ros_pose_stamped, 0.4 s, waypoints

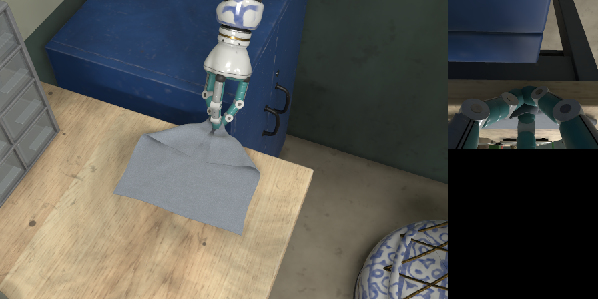R 705 196 8, -2 58 -82, -88 38 29, 0, tips 0 -6 148, 7 1 149, -5 7 149. Camera 452 781 760, 23 -56 -80, -93 -38 0
pose: {position: {x: 0.7053, y: 0.1962, z: 0.0083}, orientation: {x: -0.490, y: 0.818, z: 0.265, w: 0.145}}
gripper: {position: 0.0000}
thumb: {thumb_x: 0.0000, thumb_y: -0.0061, thumb_z: 0.1477}
index: {index_x: 0.0066, index_y: 0.0008, index_z: 0.1485}
middle: {middle_x: -0.0049, middle_y: 0.0070, middle_z: 0.1487}

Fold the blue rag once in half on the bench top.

pose: {position: {x: 0.7062, y: 0.1969, z: 0.0092}, orientation: {x: -0.490, y: 0.818, z: 0.266, w: 0.145}}
gripper: {position: 0.0370}
thumb: {thumb_x: 0.0000, thumb_y: 0.0202, thumb_z: 0.1307}
index: {index_x: -0.0264, index_y: -0.0154, index_z: 0.1211}
middle: {middle_x: 0.0255, middle_y: -0.0147, middle_z: 0.1210}
